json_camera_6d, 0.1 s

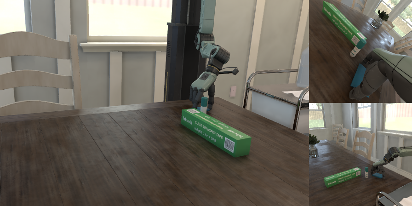R 216 24 1378, -6 96 28, -73 15 -67, 68, tips 19 -3 148, 19 116 150, 8 53 89, -13 48 80. Camera 428, 5 -96 -29
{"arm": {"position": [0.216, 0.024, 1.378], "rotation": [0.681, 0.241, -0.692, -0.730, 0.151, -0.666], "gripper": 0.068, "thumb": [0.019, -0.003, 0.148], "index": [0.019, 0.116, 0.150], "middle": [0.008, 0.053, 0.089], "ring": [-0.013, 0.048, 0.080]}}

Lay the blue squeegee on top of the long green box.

{"arm": {"position": [0.216, 0.026, 1.378], "rotation": [0.681, 0.242, -0.691, -0.730, 0.147, -0.668], "gripper": 0.050, "thumb": [0.019, 0.004, 0.149], "index": [0.020, 0.112, 0.150], "middle": [0.008, 0.053, 0.089], "ring": [-0.014, 0.048, 0.080]}}
